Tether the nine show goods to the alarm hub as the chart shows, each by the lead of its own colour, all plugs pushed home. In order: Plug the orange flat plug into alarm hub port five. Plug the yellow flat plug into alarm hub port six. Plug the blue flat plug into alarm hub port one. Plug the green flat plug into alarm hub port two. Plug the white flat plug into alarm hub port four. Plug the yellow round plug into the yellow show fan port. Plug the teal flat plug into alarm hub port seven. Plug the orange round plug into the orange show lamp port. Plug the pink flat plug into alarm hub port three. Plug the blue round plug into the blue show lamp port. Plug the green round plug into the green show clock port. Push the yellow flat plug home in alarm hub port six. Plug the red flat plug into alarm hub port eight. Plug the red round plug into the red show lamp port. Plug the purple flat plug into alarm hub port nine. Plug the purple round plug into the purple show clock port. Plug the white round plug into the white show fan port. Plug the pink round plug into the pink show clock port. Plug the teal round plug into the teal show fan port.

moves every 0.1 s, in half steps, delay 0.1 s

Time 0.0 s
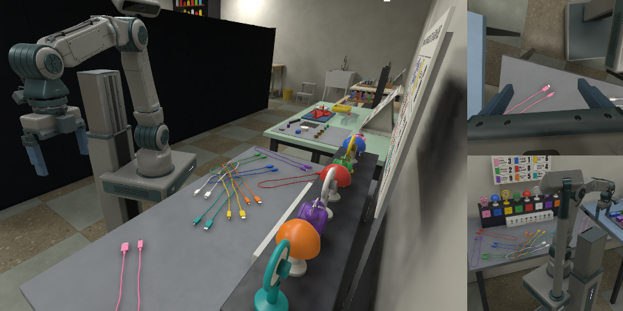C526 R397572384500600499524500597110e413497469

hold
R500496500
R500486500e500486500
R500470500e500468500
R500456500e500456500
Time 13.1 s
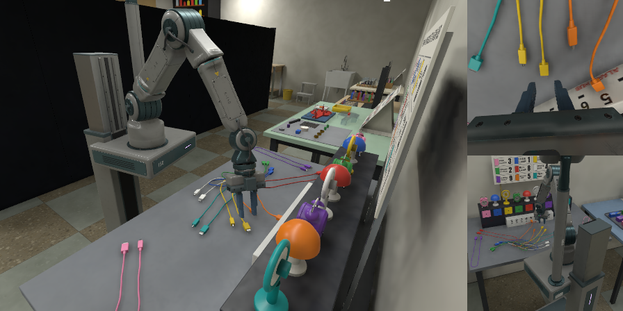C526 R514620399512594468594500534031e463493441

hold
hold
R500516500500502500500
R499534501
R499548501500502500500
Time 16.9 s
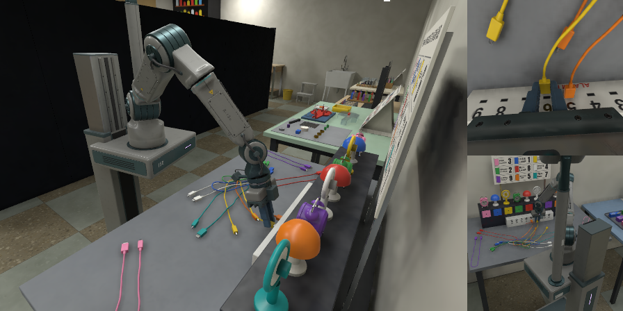C526 R532624395529594481555500583017e456506421

R519500488
R521500484
R519500485
hold
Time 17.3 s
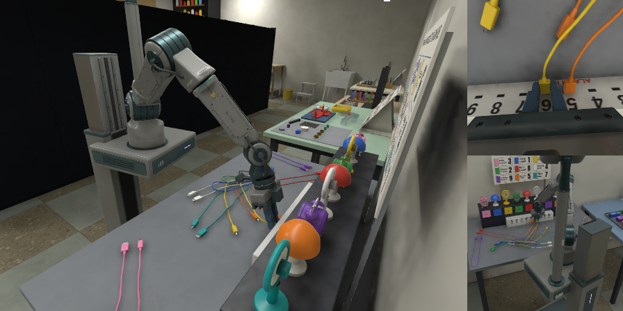C526 R535624393529594481555500583017e457509419

R506502497497500497500
R499500501
hold
hold
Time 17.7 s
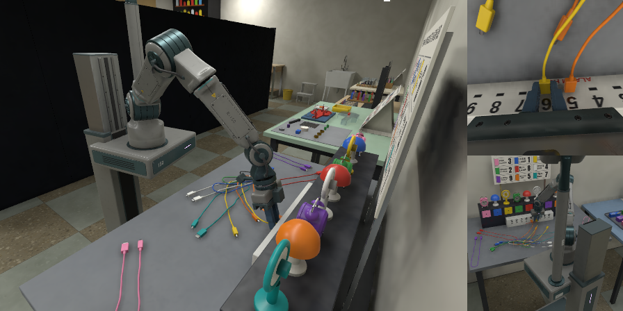C526 R535624393529594480555500583017e457508420

R499500501
hold
R497500503
hold
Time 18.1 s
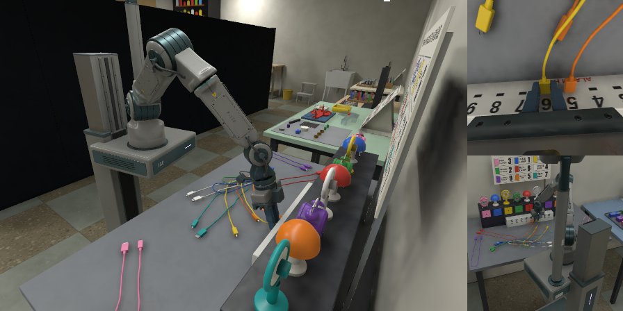C526 R535624393529593480556500583017e457507421

hold
R497500503501500501514
hold
hold
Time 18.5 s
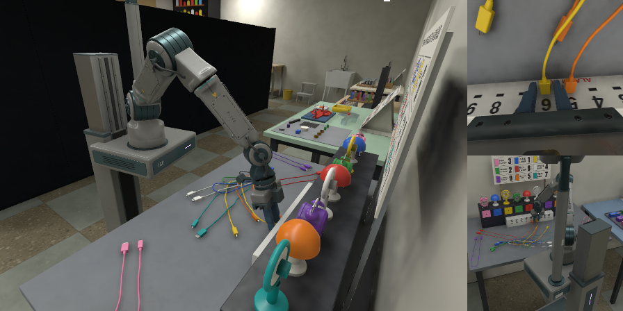C526 R535624394529594480556500583031e457507421

R500500500
R496488507500498500500
R488468516500494500500
R484452543500482500500
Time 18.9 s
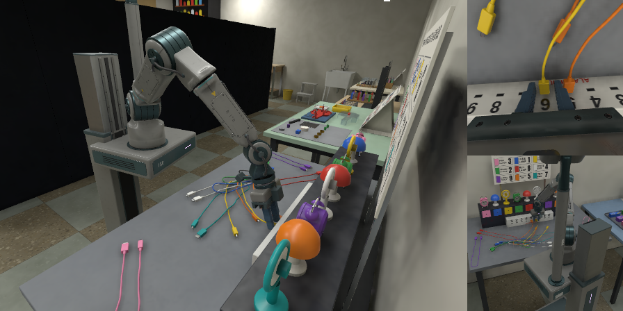C526 R534621395530594481554500584031e455505421

R490448581500464500500e459458514
R503460613500452500500e469466512
R517482628501444501500
R527500635501442501500
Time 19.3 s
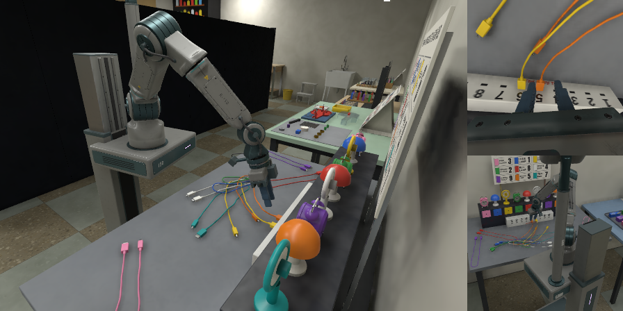C526 R533613412534593489531501595031e450498424

R530508638501440501500
R528506639501440501500
R525506636501440501500e527526495
R525504636503442500500e532532495
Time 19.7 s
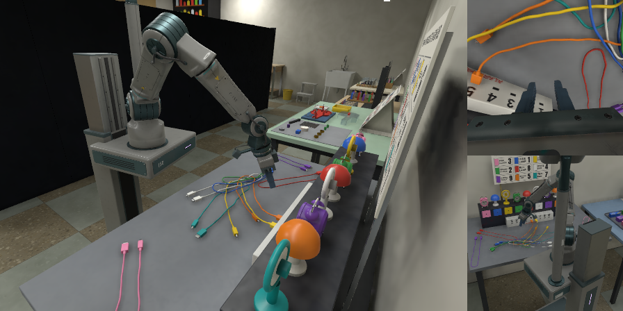C526 R539614445534594506482500598031e455501425

R527504635501442499500e541536497
R525504636500442500500e550540503
R525506636501440501500
R525506634501440501500
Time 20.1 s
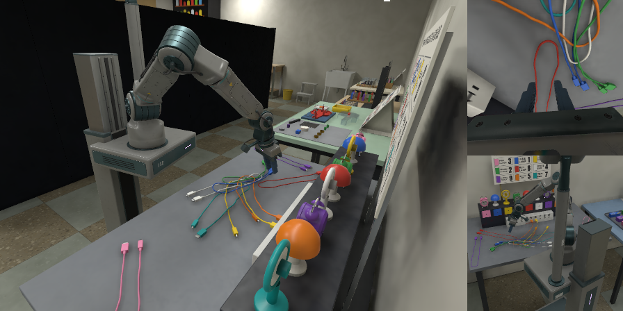C526 R543615470529594518447500585031e462506426

R524508632500442500500
R519514614500450500500e563552524
R512524580500464500500e549550516
R506524544500478500500
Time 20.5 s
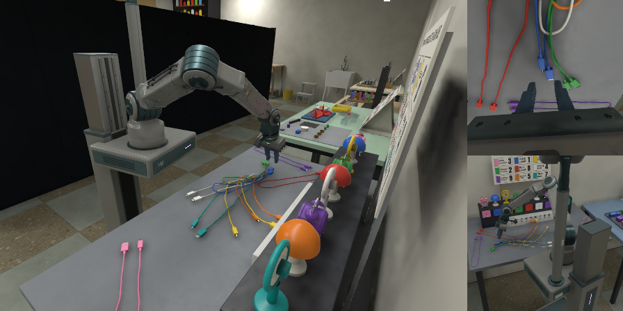C526 R547618496519594528418500557031e478519431

R502512518
hold
hold
hold
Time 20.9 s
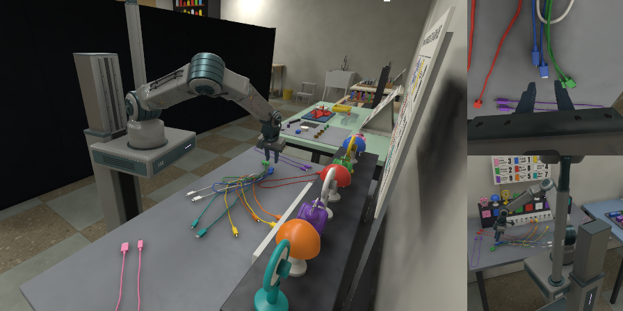C526 R548620499518594529415500553031e480521431

hold
hold
R500500497
hold
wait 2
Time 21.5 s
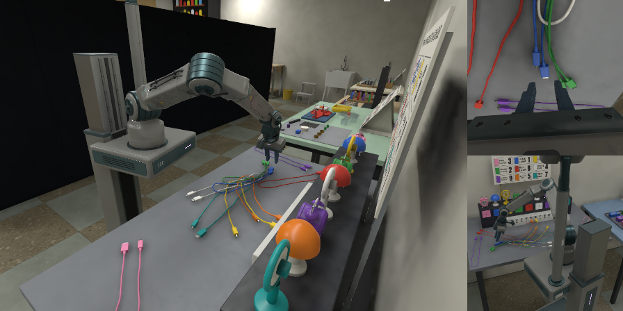C526 R548620498518594529415500553031e479521431

R501514501500498500495
R501530501500496500500
R500542500500496500500
R500544500
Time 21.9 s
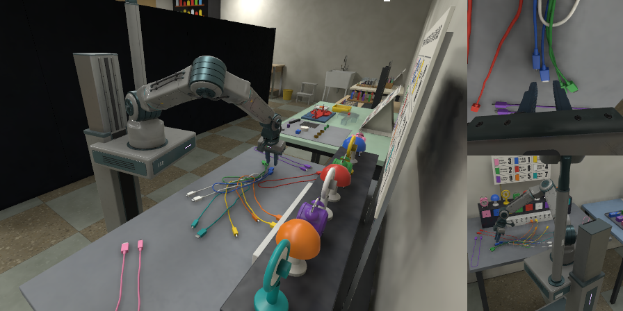C526 R548624499517594529414500552026e481523431

R500534500
R500520500
R500508500
hold
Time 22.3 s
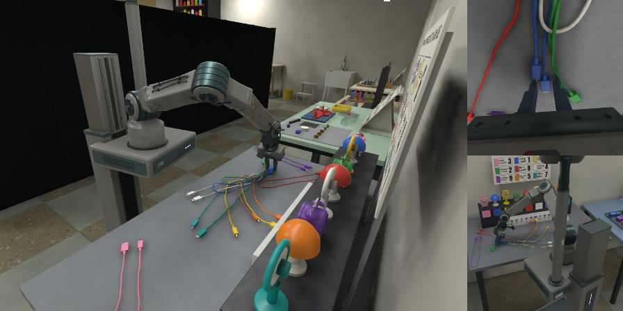C526 R548630499517594529414500551026e483527432

hold
R499500499500500500474
hold
hold
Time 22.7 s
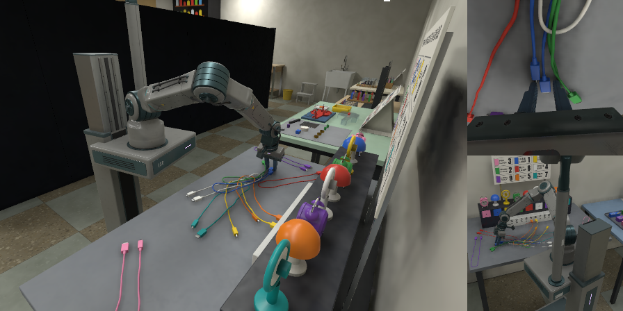C526 R548630499517594529414500551016e483527432

hold
hold
hold
R500480500
R500460500
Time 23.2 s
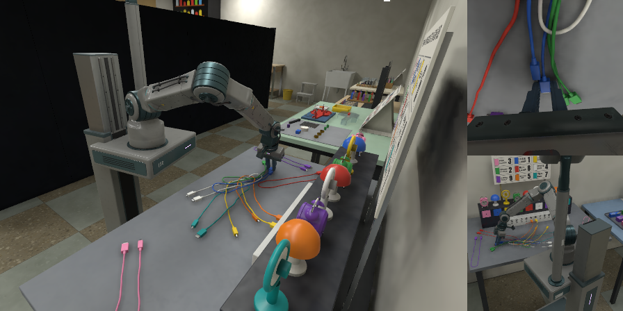C526 R548630499517594529414500551017e483526432

R500450500
R501454501e484486491
R500472500e490496490
Re496500496
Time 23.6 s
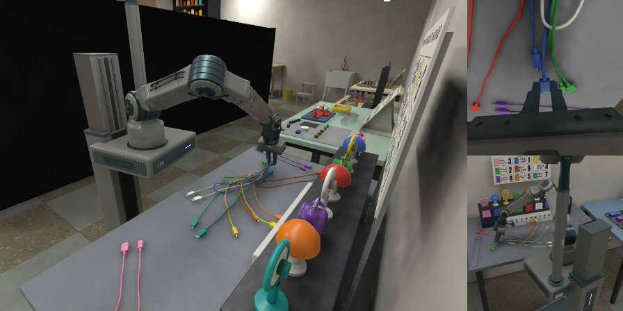C526 R548621499517594529414500551017e480523431

hold
R501500501
hold
hold
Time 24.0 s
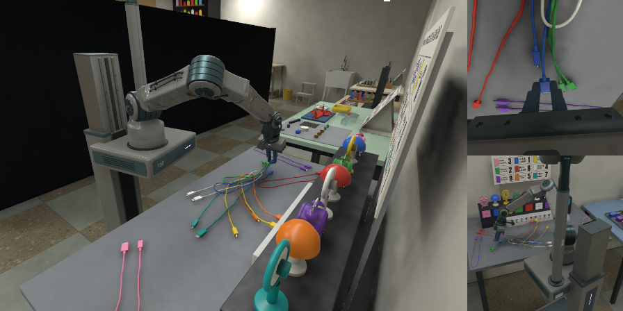C526 R548620498517594529414500551017e480523431

R501484487501512499500
R503472470500530500500
R507474440500552500500
R510486416500570500500
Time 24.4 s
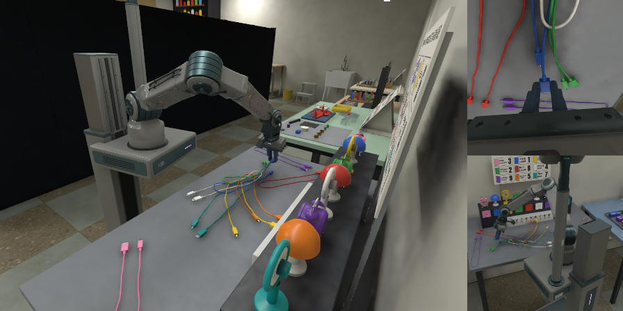C526 R548616494522594526422500563017e476516431

R510494402500578500500
R510496399500582500500
R508500401499582501500
R507500399499582501500e497460538
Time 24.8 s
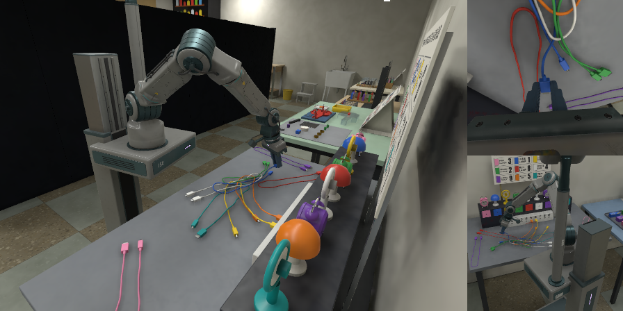C526 R551615474532594511469499595017e472503438

R505498398499582501500e501472534
R507500397499580499500e508482532
R517512400499576499500
R528526409499568501500
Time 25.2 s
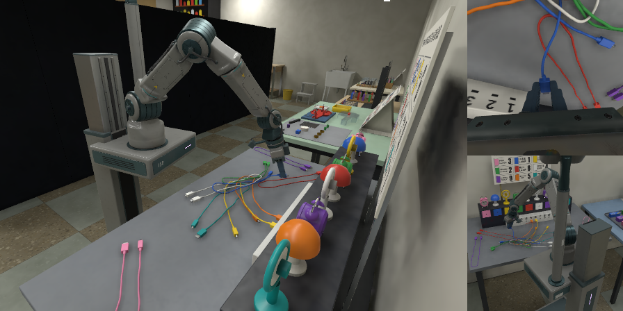C526 R552616456533594494520499598017e472499443

R535536428499550501500
R533536454500530500500
R519522480499514499500
R507508493
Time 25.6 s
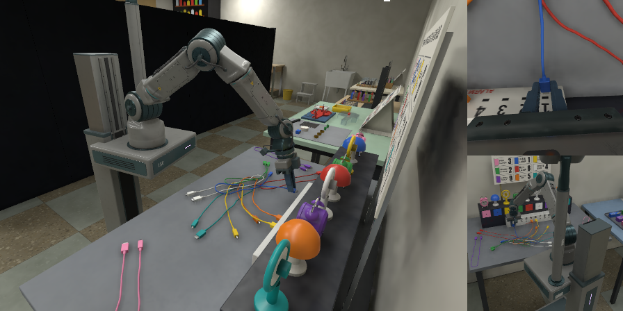C526 R559622441528594483554500584017e479506444

hold
hold
R507498496501500499500
R514498491501500496500
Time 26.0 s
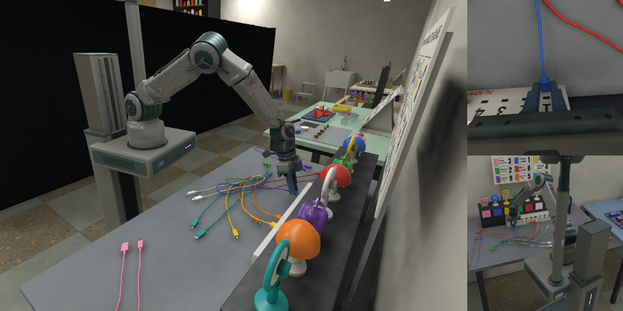C526 R560623440528594481556500583017e480507445

R517500488
R515502490
R519500488
R522500485
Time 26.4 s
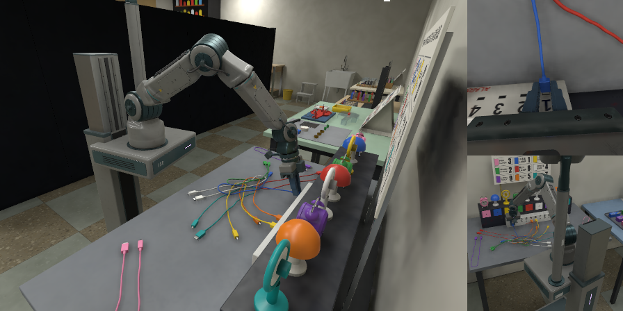C526 R563623438529594482556498583017e481509444

R521500487
R514500491
R504500498
R499500501
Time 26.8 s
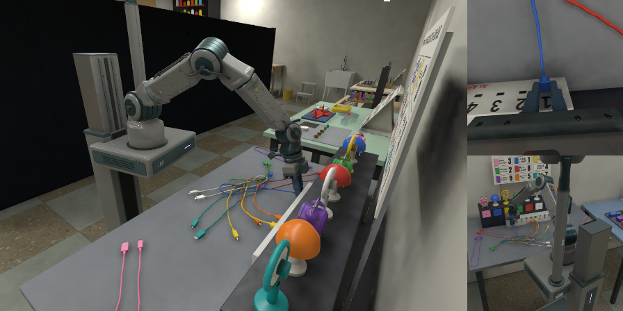C526 R565623437528594482556499583017e481511443

R497500503
hold
hold
R499500501501500501514
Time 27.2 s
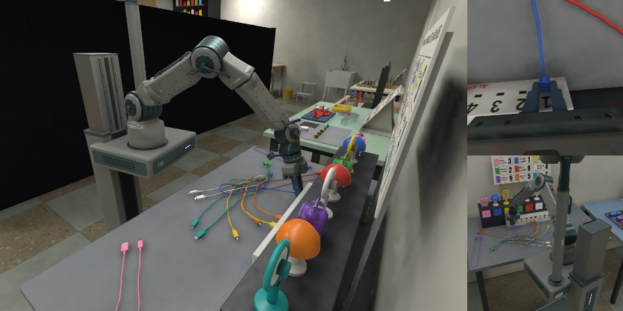C526 R565623437530594482556498583017e481510443

hold
R497498500
hold
R495488506500496500500
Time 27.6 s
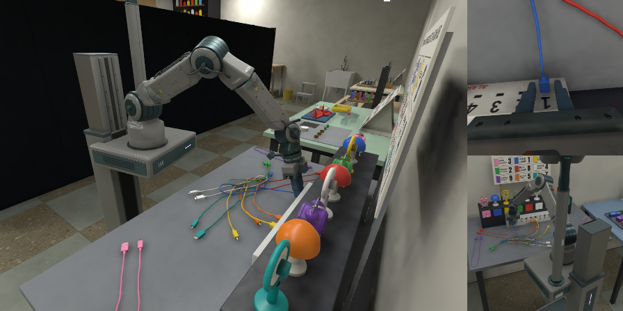C526 R564623437529594482556498583031e481510443

R486468515500488500500e477476492
R476452535500470500500e461462488
R467448565500446500500e451458484
R469462589500430500500e457470479
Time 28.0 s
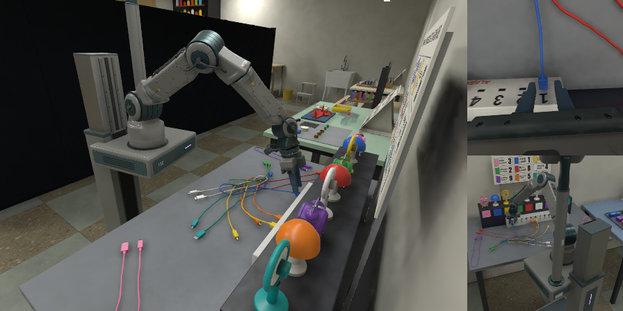C526 R561617440531594485547498588031e477506442

R476484598500422500500e472496468
R483502600500418500500
R485508601501416501500
R482506601501418501500
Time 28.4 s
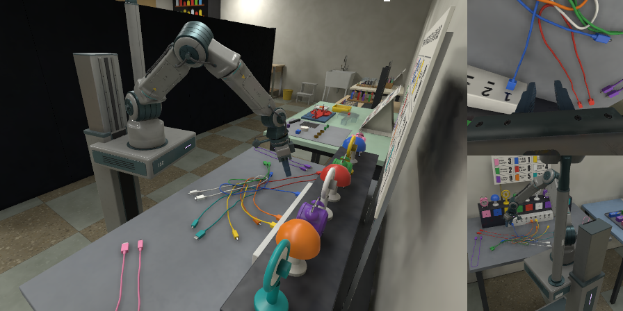C526 R556613460535594502495499600031e470503437

R479506601500418500500e506550462
R478506600500418500500e513558466
R479506598500418500500e522564474
R479506598500418500500
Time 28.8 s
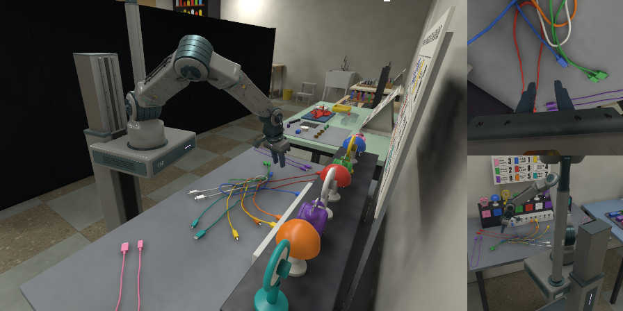C526 R551614483525594523434500575031e473516428

R477506597501418501500
R476506596501418501500
R476510593501420499500e547564517
R480516580501430499500
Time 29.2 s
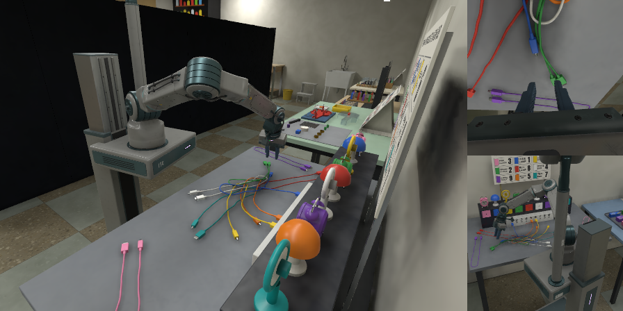C526 R546615503508594533403499525031e482528430

R485524557500446500500
R490524531500466500500
hold
hold
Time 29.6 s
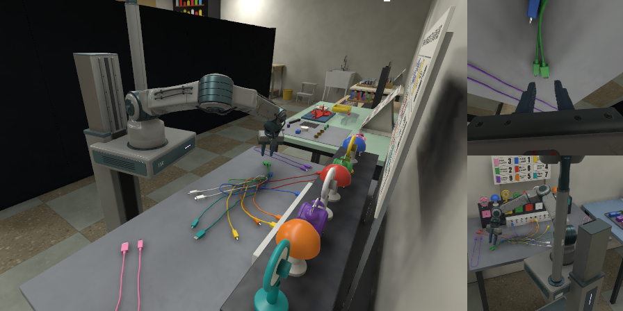C526 R543619514497594534400500491031e487535433

hold
R500500500
R500508508500500500486
R499518524500498500500
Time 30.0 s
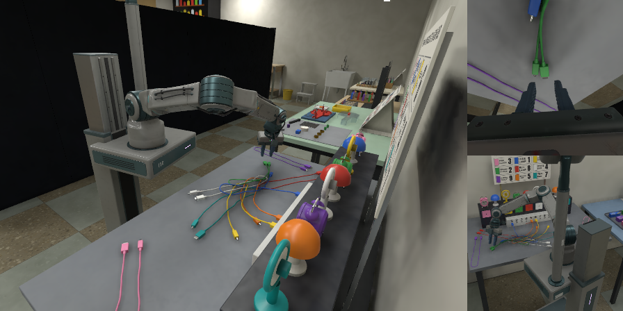C526 R543619514497594534400500491029e487536434

R498534534
R497546535500498500500
R496546524500498500500e520530519
R498534511e512526508
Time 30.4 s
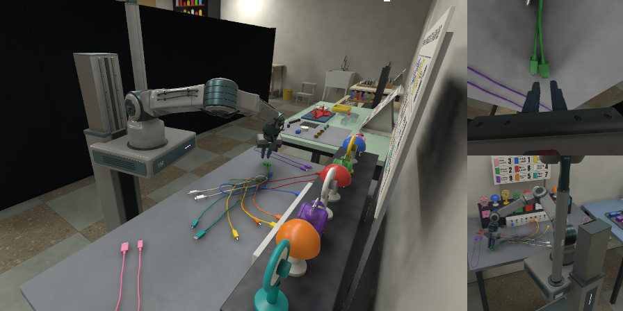C526 R542626519496594534401500490017e491538437

R499518501
R500506500
hold
R500500500500500500483
